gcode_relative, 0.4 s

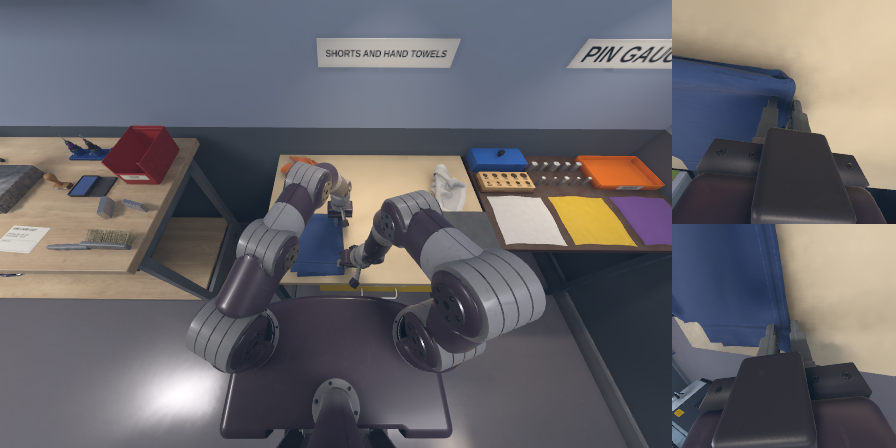R 332 -28 824, 18 38 -91, 0 -92 -39, 20. L 518 -17 827, 1 0 -100, 0 -100 0, 20. Base. Head 0 58. Camera 12 -1 1629, 53 0 -85, 0 -100 0

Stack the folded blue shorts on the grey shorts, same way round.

T1 G91 G1 X0.4 Y0.4 Z-2.2 A0.0 B0.1 C0.2 S5.4
T2 G91 G1 X0.1 Y0.6 Z-0.6 A0.0 B0.0 C0.0 S6.0
